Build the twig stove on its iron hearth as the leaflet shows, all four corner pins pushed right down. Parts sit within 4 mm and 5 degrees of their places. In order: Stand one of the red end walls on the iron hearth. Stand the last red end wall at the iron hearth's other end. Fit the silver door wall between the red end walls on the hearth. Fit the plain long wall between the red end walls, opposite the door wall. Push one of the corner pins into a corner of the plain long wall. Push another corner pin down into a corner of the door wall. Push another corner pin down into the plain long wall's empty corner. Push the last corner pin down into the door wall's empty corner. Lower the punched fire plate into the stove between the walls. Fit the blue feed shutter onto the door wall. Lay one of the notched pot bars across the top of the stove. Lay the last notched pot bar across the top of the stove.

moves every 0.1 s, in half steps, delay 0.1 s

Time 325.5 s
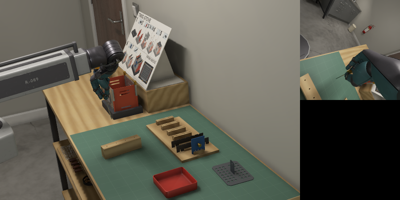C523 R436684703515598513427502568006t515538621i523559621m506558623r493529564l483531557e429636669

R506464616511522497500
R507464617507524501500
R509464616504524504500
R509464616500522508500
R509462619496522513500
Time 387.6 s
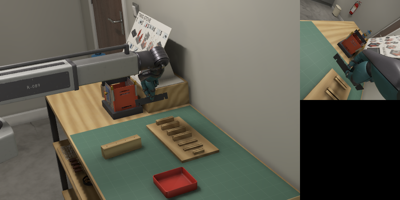C523 R477701735512599504448502586000t516544620i523559622m505553622r492529564l483530557e467650699

R437470598500492500500
R437470595500494500500
R437468595500494500500t498513494
R437468595501492501500
R437470595501492501500
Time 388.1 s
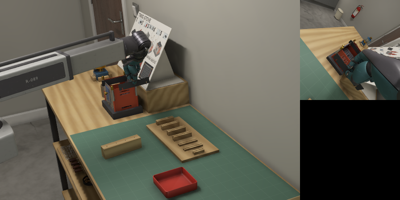C523 R461693759512599504443504582000t516544620i523559622m505553622r492529564l483530557e456643719

R444474585500494500500
R454484572500496500500
R466510551501496501500
R480534528
R493538513
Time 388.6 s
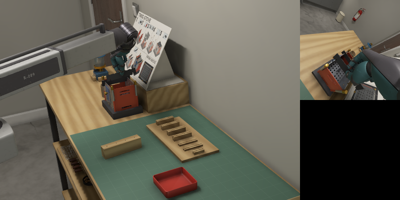C523 R447692779511599504439504579000t516544620i523559622m505553622r492529564l483530557e444642739

R499528504
R501516499
hold
hold
hold
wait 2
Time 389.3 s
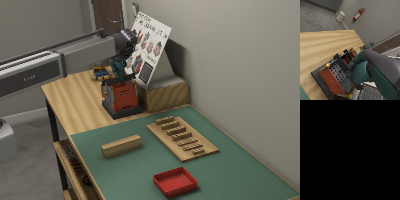C523 R447696780511599504439503579000t516544621i523559622m505553622r492529564l483530557e444646739

R503498497
hold
hold
Rt497513494i499492498
hold
hold
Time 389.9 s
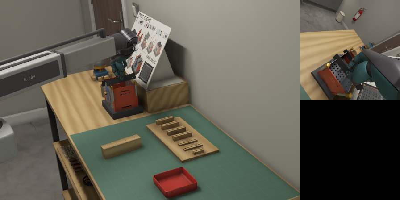C523 R447696779511599504439503579000t515543621i523558622m505553622r492529564l483530557e444645739

R501502499
R501504499503498503500
R503504497506498506500
R504506499509500508500
R504506499510500510500
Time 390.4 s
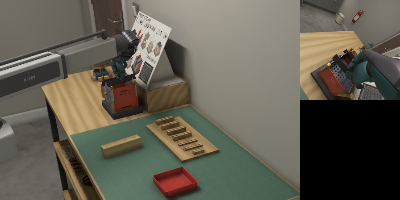C523 R447697779507599508439498579000t515543621i523558622m505553622r492529564l483530557e446648738

R503506497509498511500
R501506499506498508500
R501504499504500504500
R501502499
hold
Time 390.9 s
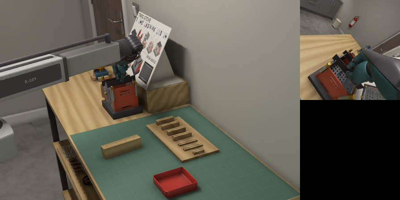C523 R447699779501599513438490578000t515543621i523558622m505553622r492529564l483530557e449651736

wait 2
R503500500499502501500
R501500501499506501500
R500498500499508501500
R500498500499506501500
R501500499500504500500
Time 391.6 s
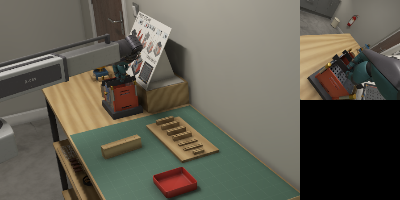C523 R447699780501599513441490580000t515543621i523558622m505553622r492529564l483530557e448651735

R501500499
hold
hold
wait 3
R501504499
R501508499
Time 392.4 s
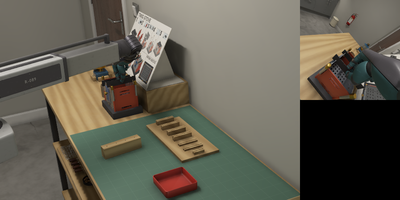C523 R447699779501599512443490581000t515543621i523558622m505553622r492529564l483530557e448651735

R500510500
R501516501t497513494i498492497m500491495
R503520500
R501520499
R501516499
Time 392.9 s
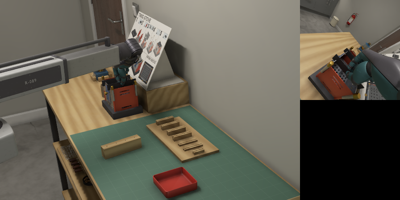C523 R447704780501599512443490581000t514543621i522557621m506554622r492529564l483530557e448655735

R501508499
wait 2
Rt498509496i500494498m500493497r500500499
Rt499503499i500498500m500498499
R501498499t500499500i500501500m500501500r499500500l499500500
Rr499500500l499500500
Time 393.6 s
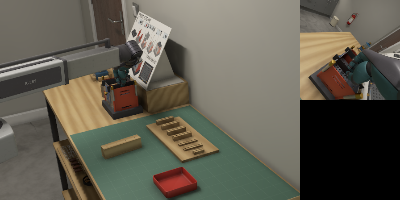C523 R447705779501599513443490581000t514542621i522558622m506555623r492529564l483530557e448656735

R501500501t500499500i500501500r500500499l501500500
Ri500501500m500501500r501500500l501500500
Rt500497500i500503500m500503500
R501496499t500490500i500508501m500509500r500500503l500500502
R501488499t500486500i501513501m500512500r499500503l500501508
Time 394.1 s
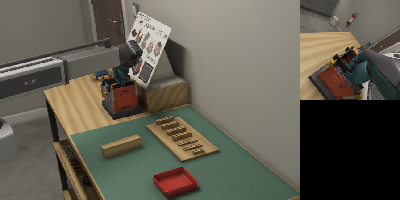C523 R447704780501599512443490581005t515539621i522561622m506557623r493529565l483530556e448655735

R500478497t500485501i501516501m500513500r499501509l500500507
R493460496t500487500i501515500m500512500l500501509
R482444493t500488500i501514500m500512500r500501504l500501505
R466430486t500491500r500501503l500502504
R455428480i500503500r500501503l500501502
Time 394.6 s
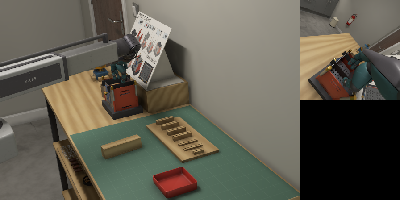C523 R444694778501599512443491581047t515519621i523584623m506577623r492530574l482531566e443645733

R453432482l500501502
R460444486i500498500r499501502l500501502
R475462489i500498500l500500503
R487478493i500497500l500500501
R494490497i500497500l500500501
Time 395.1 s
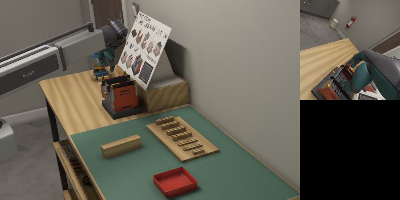C523 R434679774502599512443491581052t515515622i523584623m506580623r491531578l482532570e435633729

R500496500i500497500
hold
hold
hold
hold
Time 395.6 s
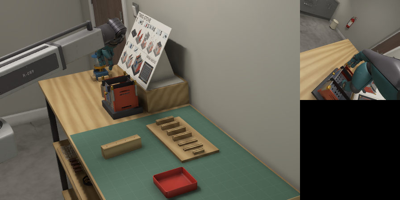C523 R433678774501599512443491581050t515515622i523581623m506580623r491532578l481532570e434633729

hold
hold
hold
hold
hold
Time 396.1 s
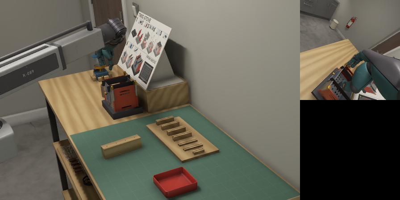C523 R433678774501599512443490581050t515515622i523581623m506580623r491532578l481532570e434633729

done
